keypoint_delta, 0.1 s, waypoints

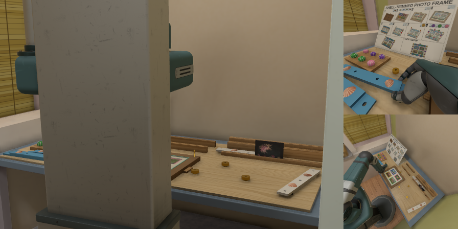R -321 435 1454, -58 79 19, 32 0 95, 17, tips 14 24 124, 16 68 125, 6 44 64. Base. Camera 1259, 0 19 98, 100 1 0

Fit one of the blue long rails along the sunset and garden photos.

R515500503506501517498501490t502513497i501488497m500500500
